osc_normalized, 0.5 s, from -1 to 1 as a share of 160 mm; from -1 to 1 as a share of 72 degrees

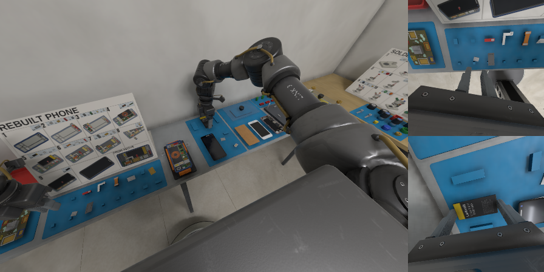R 640 -269 21, 0 0 -100, -100 -3 0, 92. L 401 362 105, 0 0 -100, -24 -97 0, 22. Base. Camera 121 -31 564, 59 -26 -77, -40 -92 0

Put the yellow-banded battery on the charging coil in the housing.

[-0.047, 0.070, 0.114, 0.000, 0.000, 0.000, -0.61, 0.000, 0.000, 0.000, 0.000, 0.000, 0.000, 0.59, 0.000, 0.000, 0.000]
